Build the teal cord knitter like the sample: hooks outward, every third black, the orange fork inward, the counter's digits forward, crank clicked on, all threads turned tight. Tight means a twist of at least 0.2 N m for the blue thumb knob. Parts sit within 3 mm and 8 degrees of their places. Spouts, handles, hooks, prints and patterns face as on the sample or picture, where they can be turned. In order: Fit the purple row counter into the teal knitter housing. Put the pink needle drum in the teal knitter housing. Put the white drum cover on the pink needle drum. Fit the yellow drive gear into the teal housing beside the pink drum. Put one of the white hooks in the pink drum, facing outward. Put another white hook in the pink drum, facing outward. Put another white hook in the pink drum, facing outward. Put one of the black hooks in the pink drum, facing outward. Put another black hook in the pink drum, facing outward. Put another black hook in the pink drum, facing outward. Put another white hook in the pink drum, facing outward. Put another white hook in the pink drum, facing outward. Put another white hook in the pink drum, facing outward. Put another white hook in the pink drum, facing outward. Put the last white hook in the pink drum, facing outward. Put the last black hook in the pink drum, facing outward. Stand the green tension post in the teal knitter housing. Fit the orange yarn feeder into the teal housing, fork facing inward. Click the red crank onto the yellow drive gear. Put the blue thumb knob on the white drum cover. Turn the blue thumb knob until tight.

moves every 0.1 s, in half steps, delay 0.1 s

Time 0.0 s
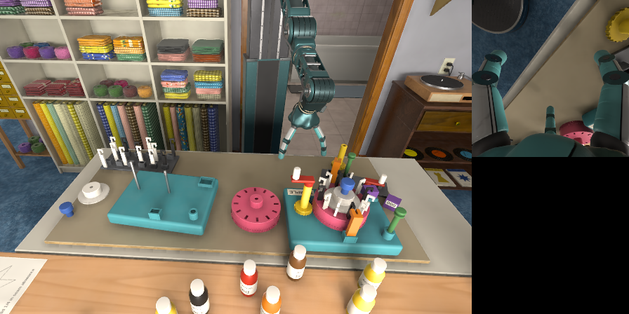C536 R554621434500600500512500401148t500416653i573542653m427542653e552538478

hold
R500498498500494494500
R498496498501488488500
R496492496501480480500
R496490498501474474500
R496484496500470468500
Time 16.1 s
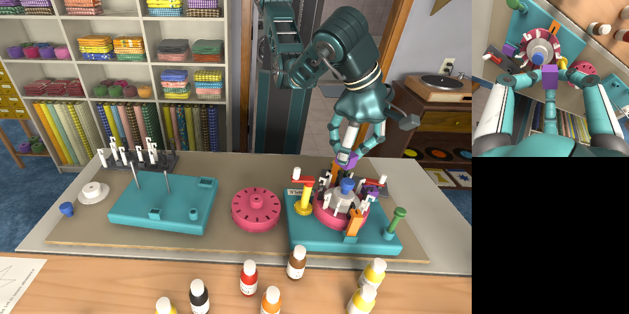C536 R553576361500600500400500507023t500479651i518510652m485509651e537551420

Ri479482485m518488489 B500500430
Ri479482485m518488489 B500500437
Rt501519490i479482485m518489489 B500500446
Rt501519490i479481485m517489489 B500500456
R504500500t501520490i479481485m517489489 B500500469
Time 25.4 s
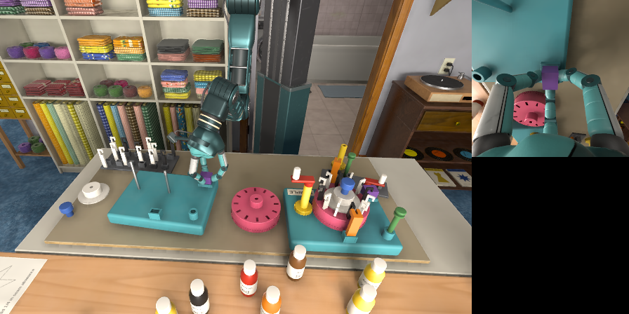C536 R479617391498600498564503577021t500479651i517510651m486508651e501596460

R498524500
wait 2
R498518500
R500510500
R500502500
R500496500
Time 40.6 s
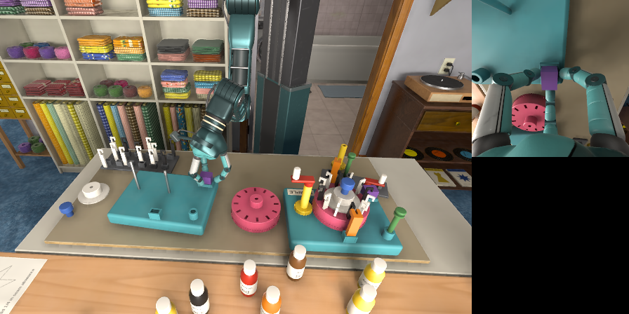C536 R479618391492600501564504576036t500473652i523513652m477513652e502596460

R500486500m499501500
R500472498
R504462496
R510460493t500497500i503501500m497502500
R525466479500500496500t500496500i504502500m496502500
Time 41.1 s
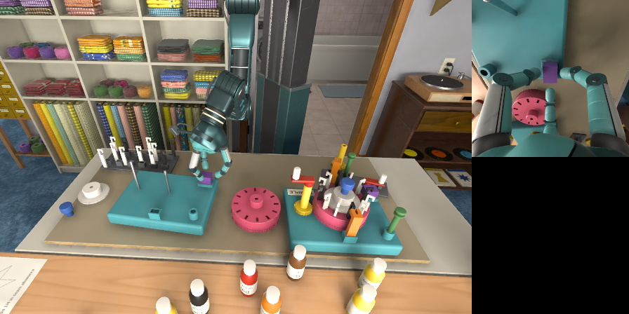C536 R480612391492600501564504576038t500472653i524514652m476514652e502595457

R542472466
R560478455500500494500
R575486450500500494500
R585492448498502494500
R587500452498502494500
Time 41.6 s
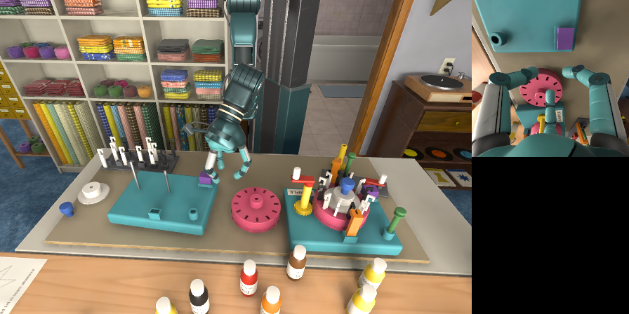C536 R494606380496600501565502576047t500469653i528516652m472516652e506589447

R580506460
R568514467498500496500
R549522478
R533528488
R516526495500500498500
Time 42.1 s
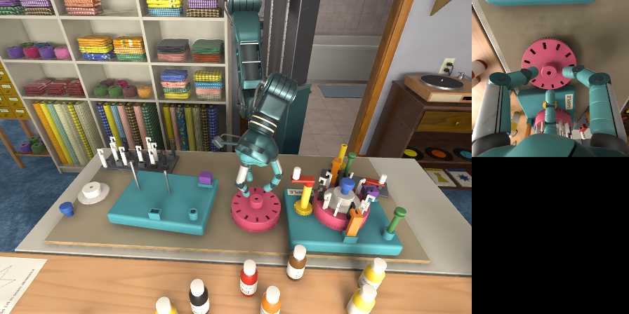C536 R512609372499600500565500576047t500468653i528516652m472516652e514585441

R504522498
R498512500
hold
hold
hold
R500510500
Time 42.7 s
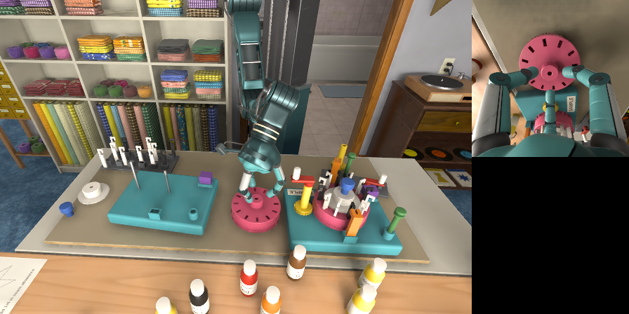C536 R513613371500600500565500576047t500468653i528516652m472516652e515586442

R500520500
R500528500500502500500
R500528500
R500526500
R500520500
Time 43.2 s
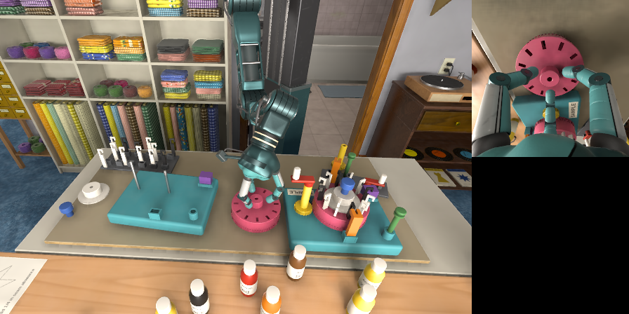C536 R513619371500600500566500575047t500468653i528516652m472516652e514587444

R500512500
hold
hold
Rt500503500i498499500m502499500
Rt500505500i496498500m504498500
Rt500505500
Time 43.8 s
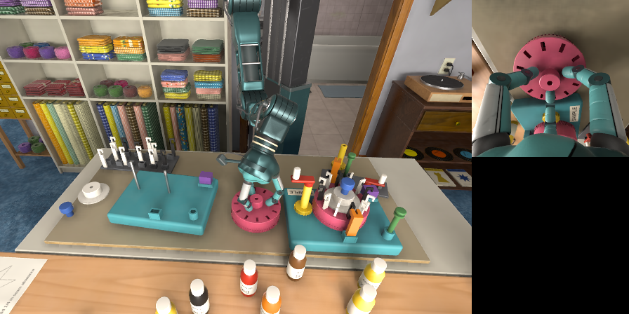C536 R513621371500600500566500575045t500470653i527516652m473516652e514587445

Rt500505500i496498500m504498500
Rt500505500i496498500m504498500
Rt500501499i496498500m504498500
Rt500500499i496498500m504498500
Rt500501500i501500500m499500500
Rt500508498i493496497m507496497
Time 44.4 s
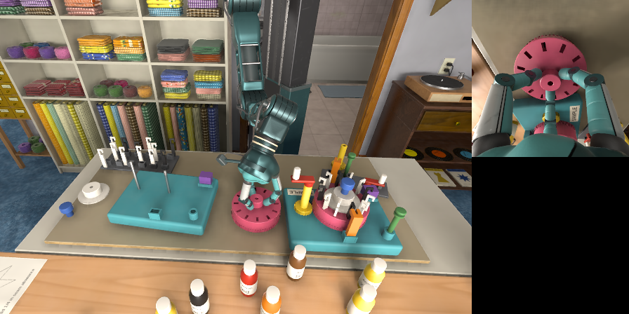C536 R513621371500600500566500575033t500474652i521512653m479512653e514587445

Rt500514495i485491493m515492493
Rt500517492i480488489m520488489
hold
Rt500516493
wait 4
R498496500
hold
hold
hold
R500480500
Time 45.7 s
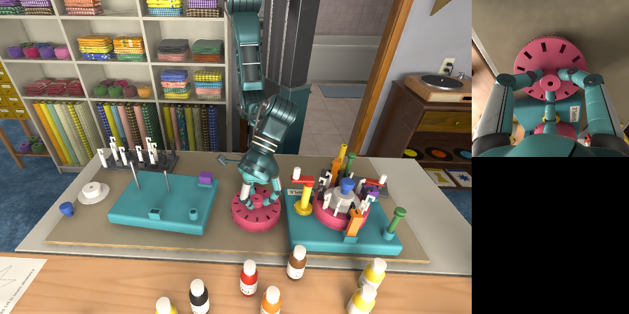C536 R513621371500600500566500575029t500477652i520512652m480512652e514587445

R500464500i481490490m519490490
R492444498
R482428499i481491490m519490490
R462414496500504500500i481491490m519490490
R444414497500506500500i481491490m519490490
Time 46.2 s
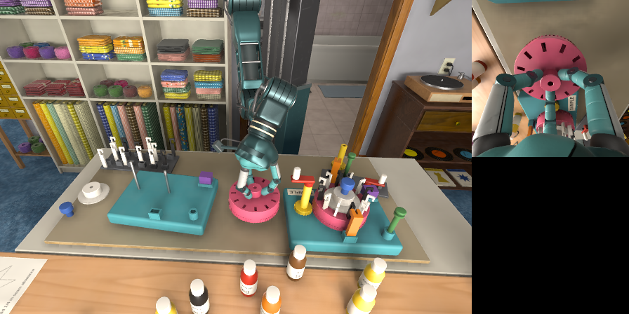C536 R510608371500600500566500575029t500477652i520512652m480512652e514585441

R426420496500506498500i481491490m519490490
R416430498500506498500i481491490m519490490
R408438501500506500500i481491490m520490490
R404446507498506500500i481491490m520490490
R401454515500506500500i481491490m520490490
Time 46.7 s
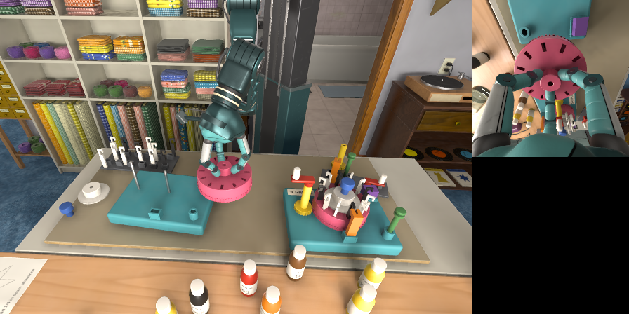C536 R490590370501600500570499571029t500477652i520512652m480512652e505578432

R401462521500508500500i481491490m520491490
R400470529500508500500i481491490m520491490
R400480535502508502500i481491490m520491490
R410490536502506502500i481491490m520491490
R424500532500504502500i481492490m520491490
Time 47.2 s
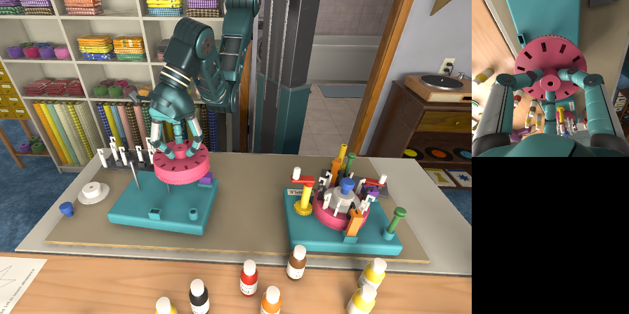C536 R464583377501600500575499566029t500477652i520512652m480512652e490574431

R445514525i481492490m520491490
R465526518500502502500i481492490m520491490
R486528509i481492490m520491490
R498522504i481492490m520491490
R502510500i481492490m520491490
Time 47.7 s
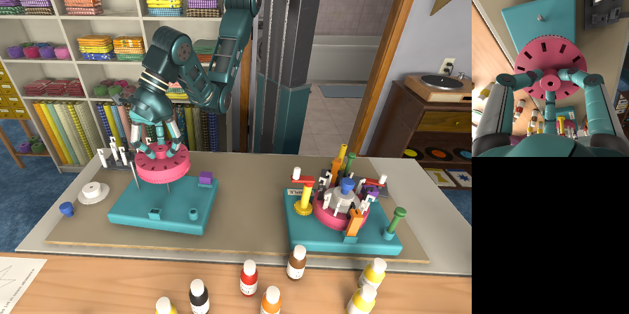C536 R453588382500600500576500565029t500477652i520512652m480512652e484577436

Ri481492490m520491490
Rt500517492i481492491m520491490
Ri481492491m520491490
Ri480492490m520491490
Ri480492490m520491490
R500498502i480493490m520491490
R498502502i480493491m520492490
R496508502498502500500i480493491m520492490
R498510500i480493491m520492490
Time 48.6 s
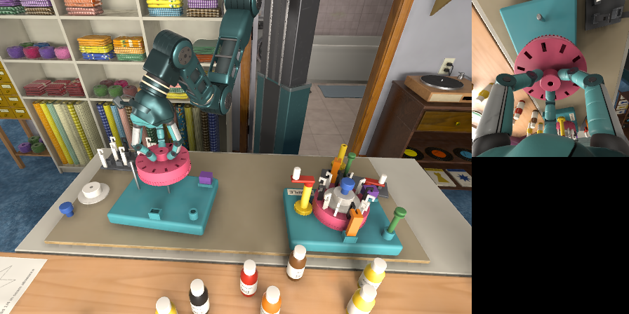C536 R453590382500600500576500565029t500477652i520512652m480512652e484578437

R500510500i480493490m520492490
R500510502i480493490m520492490
R500508502i480493490m520492490
Ri480493490m520492490
Ri480493491m520492490
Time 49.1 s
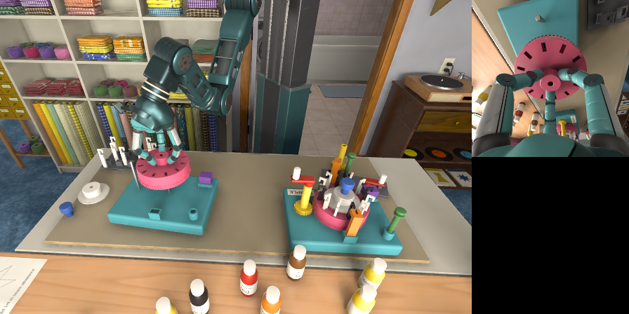C536 R452593382500600499577500564029t500477652i520512652m480512652e484580439

Ri480493491m520492490
R502498500i480493491m520492490
R502500500i480493490m520492490
R500508502i480494490m520492490
R500518502i480494491m520492490
R500532502i480494491m520492490
R500542500i480494491m520493490
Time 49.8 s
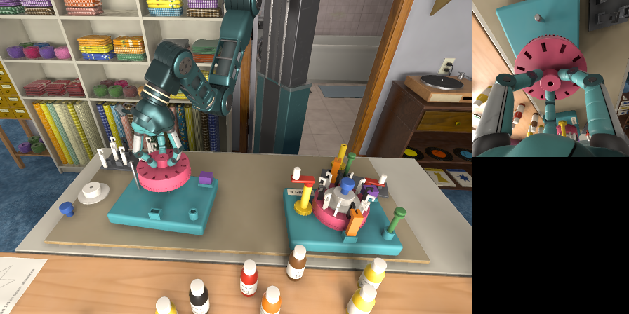C536 R452595382500600499577500564029t500477652i520512652m480512652e485581440

R500542500i480494491m520493490
R502538502i480494491m520493490
R502532502i480494491m520493490
R500530500i480494491m521493490
R500524500i480494491m521493490
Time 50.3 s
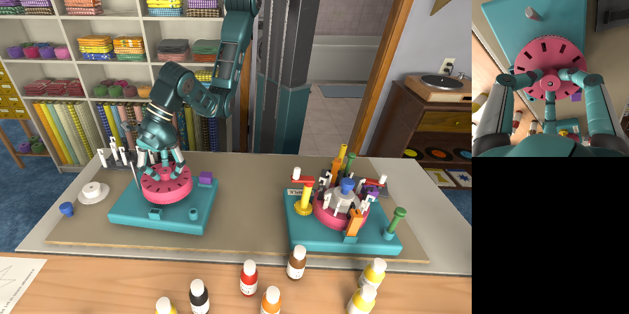C536 R452606382500600499577500564029t500477652i520512652m480512652e487585445

R500522502t500513494i485495493m516494493
R500512502t500504498i495498498m506498498
Rt500499500i501500500m499500500
Rt500499500m499501500
Rt500499500i501501500m499501500
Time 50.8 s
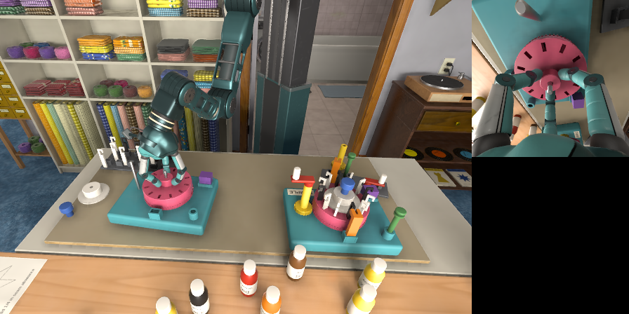C536 R452611382500600499577501564032t500476652i521512652m479512652e487587447

Rt500498500i502501500m498501500
Rt500497500i503502500m497502500
hold
Rt500498500
Rt500498500i501501500
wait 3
R500484500
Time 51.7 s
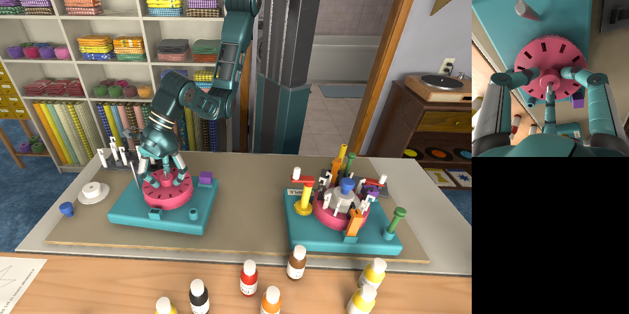C536 R452611382500600499577501564041t500471652i525514652m475515652e487587447

R500466500
R500448500
R498440500
R490444498500502500500
R476454495502506500500t500497500i503502500m497502500
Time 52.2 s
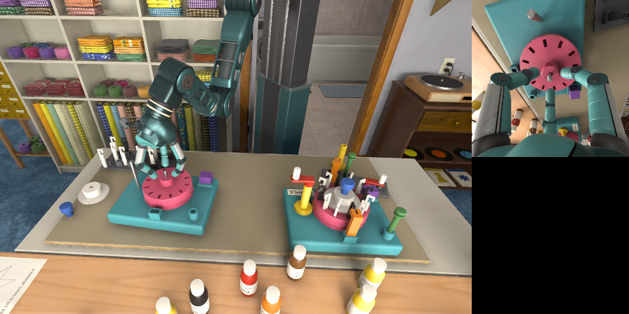C536 R452601382500600499577501564042t500471652i525515652m475515652e486583443

R450466492502510500500t500492500i508504500m493504500
R426474490500516500500m493504500
R406486493500520500500t500495500
R394496497500522500500
R390506504500522500500
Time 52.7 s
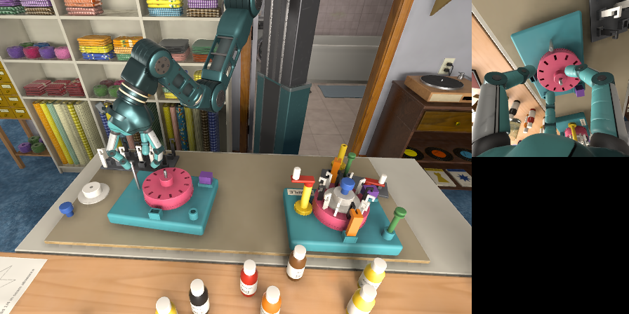C536 R438593380500600500583500555057t500463652i532519652m468518652e477575437

R389514512500522502500
R393524519500522502500
R397532525500522502500
R402544531500522500500
R410552534498520500500
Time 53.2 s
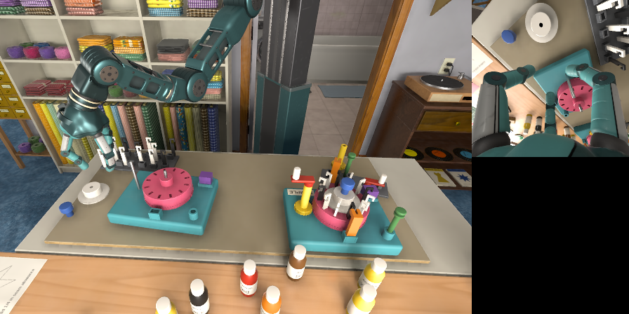C536 R410598383500600501593500538058t500463652i533519652m467519652e463566437

R428562530498514502500
R451570526500510502500
R473568515500506502500
R492560506
R500546502
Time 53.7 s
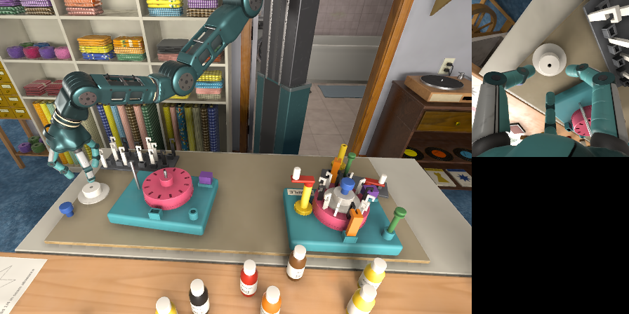C536 R393613390501600500597499526058t500462652i533519652m467519652e456564441

R500532500
R500514500
R500504500
hold
hold
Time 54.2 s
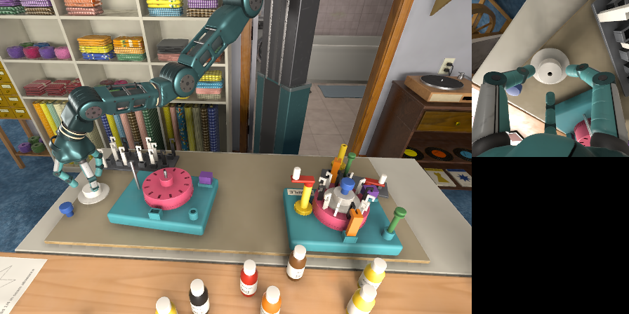C536 R393621391500600500597500526058t500463652i533519652m467519652e456565442

hold
R500488500500504500500
R498482500500506500500
R498492500
R500510500500502500500
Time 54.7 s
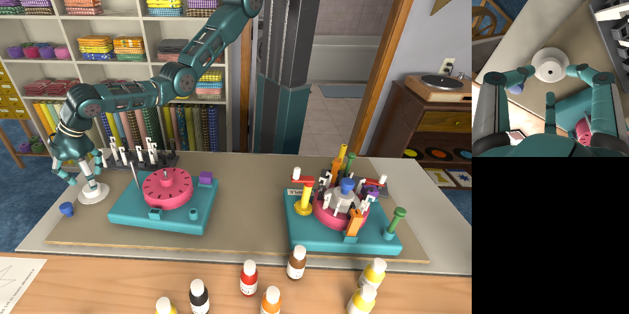C536 R393618390500600500597500523058t500462652i533519652m467519652e456565442

hold
R500506500
hold
hold
hold
R500502500500496500500
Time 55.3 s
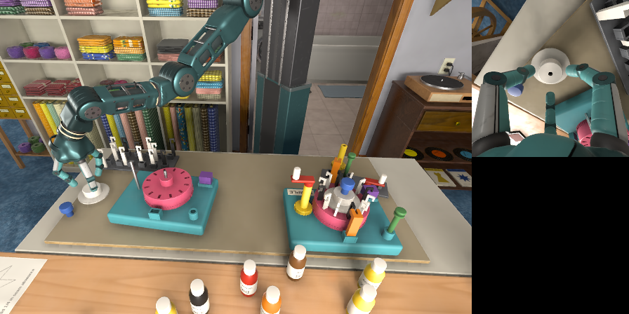C536 R393620390500600500597500523058t500463652i533519652m467519652e456564442

R500504500500494500500
R500510502500494500500
R500516502500494500500
R500524502
R500526500
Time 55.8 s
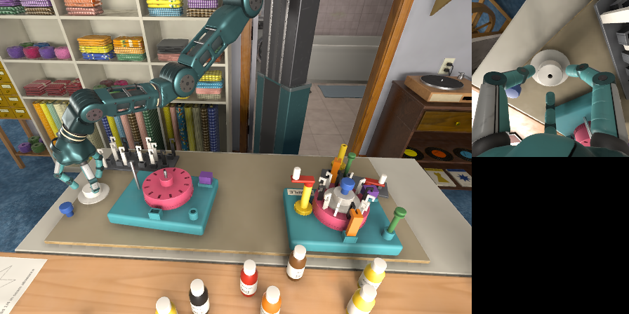C536 R393623391500600500596500527058t500462652i533519652m467519652e456565442

R500524500
R500518498
R500510500
R500504500
hold
